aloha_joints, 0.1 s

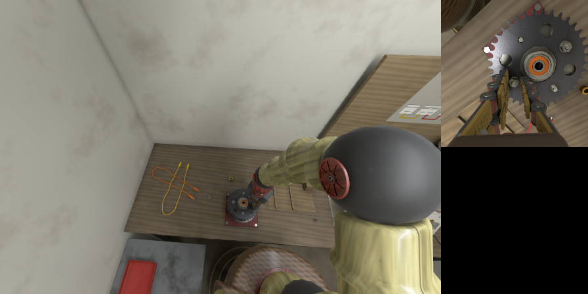R joints -27 -1 42 119 0 19 -134, 343 161 135, -1 0 -100, 33 94 -1, 18. Torso joints 295. Base. Camera 42 219 976, 53 20 -82, 35 -94 0
[-0.472, -0.016, 0.740, 2.085, 0.007, 0.339, -2.338, 0.14, 0.295, 0.000, 0.000, 0.000]

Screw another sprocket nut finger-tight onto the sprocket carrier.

[-0.474, -0.018, 0.740, 2.084, -0.003, 0.342, -2.623, 0.00, 0.295, 0.000, 0.000, 0.000]
